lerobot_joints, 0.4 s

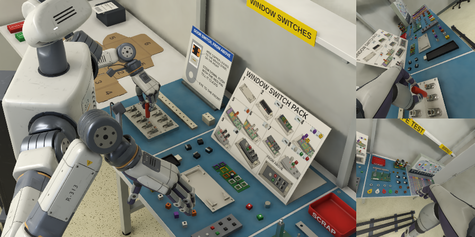R joints 16 87 38 124 98 -106 34, 349 -395 546, 0 0 -100, 100 0 0, 96, tips 15 -12 123, 21 106 124, 4 106 125, -13 107 122, -28 104 102. L joints -45 28 51 112 86 -76 -67, 232 479 108, 4 -3 -100, -81 58 -5, 5, tips 16 -32 124, 16 -59 125, 7 -45 63, -11 -43 56, -22 -42 51. Torso joints 830. Base. Camera 423 -1174 1392, -4 78 -63, 100 5 0
{"right_j1.pos": 16.0, "right_j2.pos": 87.4, "right_j3.pos": 38.3, "right_j4.pos": 124.2, "right_j5.pos": 97.9, "right_j6.pos": -105.6, "right_j7.pos": 34.0, "right_grip.pos": 100, "right_thumb_x.pos": 14.9, "right_thumb_y.pos": -12.0, "right_thumb_z.pos": 123.1, "right_index_x.pos": 21.1, "right_index_y.pos": 105.6, "right_index_z.pos": 124.2, "right_middle_x.pos": 3.9, "right_middle_y.pos": 106.3, "right_middle_z.pos": 125.3, "right_ring_x.pos": -12.5, "right_ring_y.pos": 106.7, "right_ring_z.pos": 121.6, "right_little_x.pos": -28.1, "right_little_y.pos": 104.4, "right_little_z.pos": 102.2, "left_j1.pos": -45.3, "left_j2.pos": 27.7, "left_j3.pos": 50.9, "left_j4.pos": 112.3, "left_j5.pos": 85.6, "left_j6.pos": -75.5, "left_j7.pos": -66.5, "left_grip.pos": 5, "left_thumb_x.pos": 16.0, "left_thumb_y.pos": -32.0, "left_thumb_z.pos": 124.0, "left_index_x.pos": 15.9, "left_index_y.pos": -58.5, "left_index_z.pos": 124.9, "left_middle_x.pos": 7.0, "left_middle_y.pos": -44.9, "left_middle_z.pos": 62.9, "left_ring_x.pos": -10.6, "left_ring_y.pos": -42.9, "left_ring_z.pos": 55.6, "left_little_x.pos": -22.2, "left_little_y.pos": -42.1, "left_little_z.pos": 50.6, "t1.pos": 830.0, "forward.pos": 0.0, "left.pos": 0.0, "turn_left.pos": 0.0}

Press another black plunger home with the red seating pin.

{"right_j1.pos": 16.0, "right_j2.pos": 87.3, "right_j3.pos": 38.4, "right_j4.pos": 124.3, "right_j5.pos": 97.8, "right_j6.pos": -105.7, "right_j7.pos": 34.0, "right_grip.pos": 100, "right_thumb_x.pos": 14.9, "right_thumb_y.pos": -12.0, "right_thumb_z.pos": 123.1, "right_index_x.pos": 21.1, "right_index_y.pos": 105.6, "right_index_z.pos": 124.3, "right_middle_x.pos": 3.9, "right_middle_y.pos": 106.3, "right_middle_z.pos": 125.3, "right_ring_x.pos": -12.6, "right_ring_y.pos": 106.7, "right_ring_z.pos": 121.6, "right_little_x.pos": -28.1, "right_little_y.pos": 104.3, "right_little_z.pos": 102.2, "left_j1.pos": -44.9, "left_j2.pos": 28.6, "left_j3.pos": 51.0, "left_j4.pos": 112.4, "left_j5.pos": 85.8, "left_j6.pos": -75.8, "left_j7.pos": -65.6, "left_grip.pos": 0, "left_thumb_x.pos": 20.6, "left_thumb_y.pos": -58.1, "left_thumb_z.pos": 114.0, "left_index_x.pos": 20.7, "left_index_y.pos": -33.6, "left_index_z.pos": 113.0, "left_middle_x.pos": 6.9, "left_middle_y.pos": -44.4, "left_middle_z.pos": 63.1, "left_ring_x.pos": -10.8, "left_ring_y.pos": -43.1, "left_ring_z.pos": 55.2, "left_little_x.pos": -21.8, "left_little_y.pos": -42.1, "left_little_z.pos": 50.6, "t1.pos": 829.9, "forward.pos": -0.1, "left.pos": 0.1, "turn_left.pos": 0.0}
